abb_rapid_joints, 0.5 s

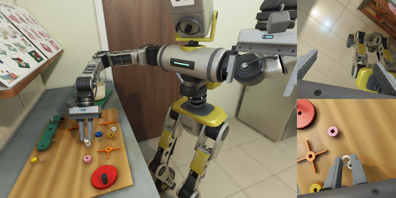R joints 83 52 -93 105 -99 55 5, 495 -152 57, 31 36 -88, 76 -65 0, 18. L joints 28 120 19 134 -36 101 -133, 195 281 309, 0 0 -100, 0 -100 0, 110. Torso joints 388. Base. Camera 613 359 441, -59 -67 -44, -74 67 -3
T_ROB_R: MoveAbsJ [83.0,52.4,-92.7,105.5,-98.5,55.0,4.6], vmax, fine, tool0;
T_ROB_R: g_MoveTo 18.0;
T_ROB_L: MoveAbsJ [27.5,119.7,19.1,133.8,-36.0,101.1,-132.9], vmax, fine, tool0;
T_ROB_L: g_MoveTo 110.0;
Set_torso [388.1];
Set_base [0.0,0.0,0.0];

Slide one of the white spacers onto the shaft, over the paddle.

T_ROB_R: MoveAbsJ [85.9,76.1,-91.0,116.6,-87.6,58.5,-11.3], vmax, fine, tool0;
T_ROB_R: g_MoveTo 0.0;
